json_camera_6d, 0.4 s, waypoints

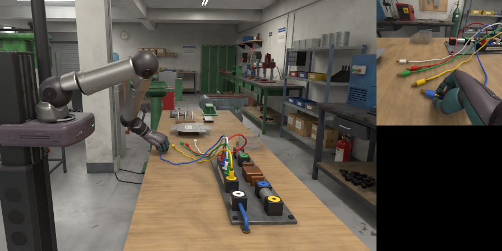R -123 114 1444, 20 70 69, 93 9 -36, 5, tips 16 33 124, 16 62 125, 7 43 74, -10 41 66, -21 39 60. Base. Camera 450, 1 -97 -22
{"arm": {"position": [-0.123, 0.114, 1.444], "rotation": [0.310, -0.709, 0.634, 0.930, 0.087, -0.358], "gripper": 0.005, "thumb": [0.016, 0.033, 0.124], "index": [0.016, 0.062, 0.125], "middle": [0.007, 0.043, 0.074], "ring": [-0.010, 0.041, 0.066], "little": [-0.021, 0.039, 0.060]}, "base": [0.000, 0.000, 0.000]}

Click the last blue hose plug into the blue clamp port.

{"arm": {"position": [-0.122, 0.115, 1.444], "rotation": [0.311, -0.708, 0.634, 0.929, 0.087, -0.359], "gripper": 0.000, "thumb": [0.015, 0.038, 0.124], "index": [0.016, 0.056, 0.125], "middle": [0.007, 0.043, 0.074], "ring": [-0.010, 0.041, 0.066], "little": [-0.022, 0.039, 0.059]}, "base": [0.000, 0.000, 0.000]}
